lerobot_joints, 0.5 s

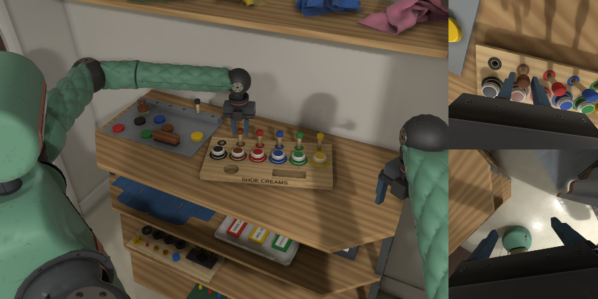R joints 70 48 -52 107 -97 115 -127, 752 -288 1080, 0 0 -100, 0 -100 0, 110. L joints 80 59 -87 97 84 -85 85, 802 416 885, 1 0 -100, 73 -68 0, 34. Torso joints 643. Camera 101 -636 1773, 41 68 -61, 84 -54 -5
{"right_j1.pos": 70.1, "right_j2.pos": 48.3, "right_j3.pos": -51.9, "right_j4.pos": 107.0, "right_j5.pos": -97.1, "right_j6.pos": 115.2, "right_j7.pos": -127.4, "right_grip.pos": 100, "left_j1.pos": 80.5, "left_j2.pos": 59.4, "left_j3.pos": -86.9, "left_j4.pos": 97.0, "left_j5.pos": 83.8, "left_j6.pos": -84.9, "left_j7.pos": 84.8, "left_grip.pos": 31, "t1.pos": 642.6}

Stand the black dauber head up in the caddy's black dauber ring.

{"right_j1.pos": 70.1, "right_j2.pos": 48.3, "right_j3.pos": -51.9, "right_j4.pos": 107.0, "right_j5.pos": -97.1, "right_j6.pos": 115.2, "right_j7.pos": -127.4, "right_grip.pos": 100, "left_j1.pos": 81.2, "left_j2.pos": 59.6, "left_j3.pos": -86.3, "left_j4.pos": 97.3, "left_j5.pos": 84.3, "left_j6.pos": -86.0, "left_j7.pos": 84.8, "left_grip.pos": 31, "t1.pos": 642.6}
